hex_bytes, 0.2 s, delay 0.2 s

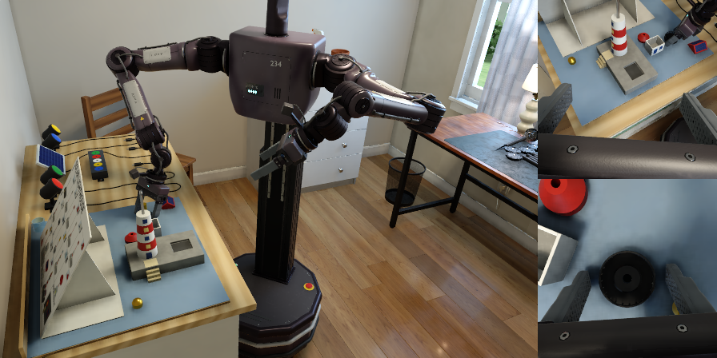R -376 851 1203, -25 91 -32, -78 0 62, 76. L 6 514 971, -77 63 10, 17 4 99, 110. Base. Camera 879, 3 50 87, 100 -5 0

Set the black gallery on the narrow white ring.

8018008007F87F07FD4F7800800800800800800000800800800
